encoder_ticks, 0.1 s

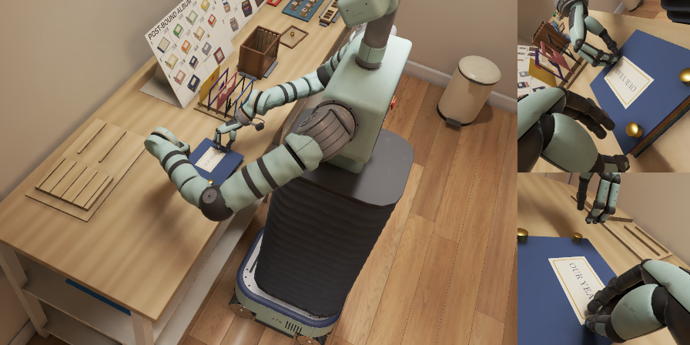R joints 21 21 -52 101 34 -58 56, 369 36 41, -8 33 -94, 88 47 9, 2, tips 13 32 104, 20 47 106, 5 46 105. L joints 38 47 -45 85 -111 75 91, 450 192 78, 6 2 -100, 5 100 2, 29, tips 13 -19 104, 20 -60 106, 5 -60 105. Torso joints 343. Base. Camera -69 1115 1322, 17 -62 -76, -91 -40 11
2290,2287,1453,3202,2438,1384,2680,2,13,32,104,20,47,106,5,46,105,2478,2586,1532,3015,788,2903,3079,29,13,-19,104,20,-60,106,5,-60,105,343,0,0,2048

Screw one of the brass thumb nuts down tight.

2290,2286,1453,3203,2438,1383,2680,2,13,32,104,20,46,105,5,46,105,2494,2547,1520,2966,796,2914,3090,29,13,-19,104,20,-60,106,5,-60,105,343,0,0,2048
